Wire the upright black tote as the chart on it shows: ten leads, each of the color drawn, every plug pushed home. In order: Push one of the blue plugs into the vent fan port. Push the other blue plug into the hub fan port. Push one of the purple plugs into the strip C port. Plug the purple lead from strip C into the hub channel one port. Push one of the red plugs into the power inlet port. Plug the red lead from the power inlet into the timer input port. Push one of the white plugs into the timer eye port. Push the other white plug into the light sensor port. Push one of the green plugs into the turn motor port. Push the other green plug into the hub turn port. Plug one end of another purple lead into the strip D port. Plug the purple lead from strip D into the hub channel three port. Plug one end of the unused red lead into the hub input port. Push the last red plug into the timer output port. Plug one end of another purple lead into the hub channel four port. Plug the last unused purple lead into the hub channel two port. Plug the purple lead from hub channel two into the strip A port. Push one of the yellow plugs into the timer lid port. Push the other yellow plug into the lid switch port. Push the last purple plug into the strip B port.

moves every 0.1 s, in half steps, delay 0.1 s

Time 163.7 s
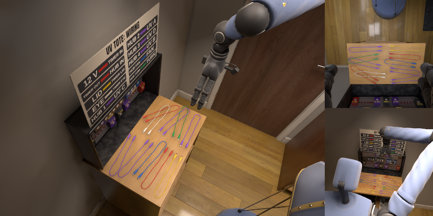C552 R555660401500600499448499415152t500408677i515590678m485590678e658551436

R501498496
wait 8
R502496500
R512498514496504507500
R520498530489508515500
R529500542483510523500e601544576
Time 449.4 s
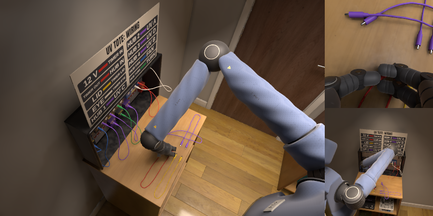C552 R521782388524593530596483478000t500491658i515508659m485508659e557627415

R501472498m500497499
R501462498
R501456498
R500454498
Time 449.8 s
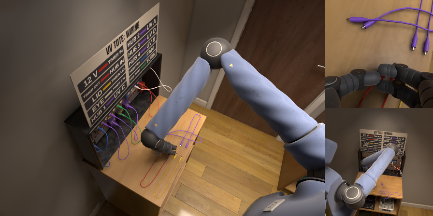C552 R521777389523593530596483478000t500491658i515508659m485507660e559623415

R499470496
R499488496
R500498498
hold
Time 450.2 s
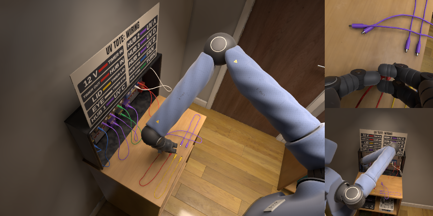C552 R521771388523593530596483478000t500491658i515508659m485507660e560619415

R501494498
R501474498496498501500
R500454500490494502500e537464517
R499436504477486506500
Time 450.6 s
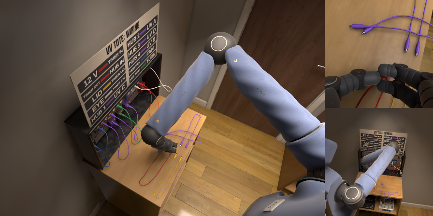C552 R521770388523593529596483479000t500491658i515508659m485507660e562618416

R498430507463478509500
R489436521456470515500e637456563
R480446534454466522500e643472559
R471456540453464528500e650504564
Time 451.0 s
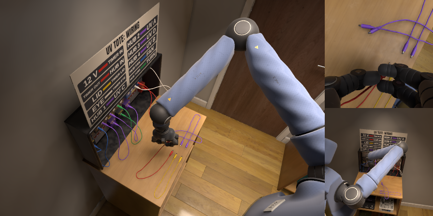C552 R520757391513599510599487498000t500491658i515508659m485507660e583607426

R468470545455460534500e650534566
R467478549459458543500e646550558
R467480549466458552500e645560551
R468480547473460558500e638566542
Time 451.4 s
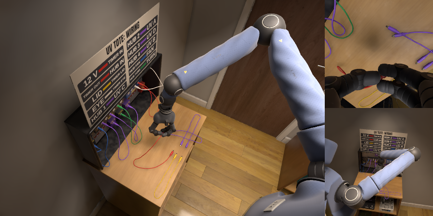C552 R513749400491598480595514527000t500491658i515508659m485507660e613610438

R468482545481462563500
R470484545488464567500
R470484545497466569500
R470484545503470571500
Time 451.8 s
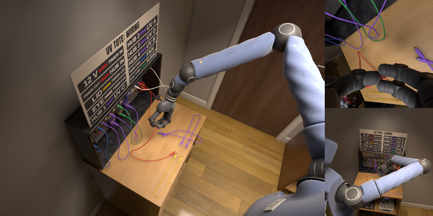C552 R505745409461583459569556547000t500491658i515508659m485507660e638623445

R468484545510474574500
R468484545518480572500e563576505
R466484546524484570500e546570503
R459486543530488569500e525572502
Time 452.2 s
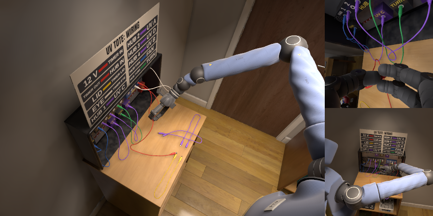C552 R497741419434559454523575562000t500491658i515508659m485507660e653637447

R450488541533490568500
R439492536536494563500
R425494529538498561500
R413504515530502546500e434572500
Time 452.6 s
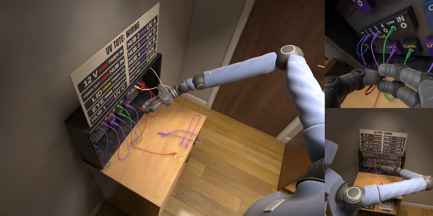C552 R487738429416534458485559579000t500491658i515508659m485507660e654650447

R409508506517502527500e413542499
R417506498
R435508496
R463502499500504502500
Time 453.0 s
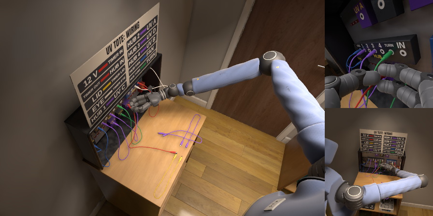C552 R468739432410521461473542586000t500491658i515508659m485507660e638659447

R485498498
R497498497
hold
R499498496
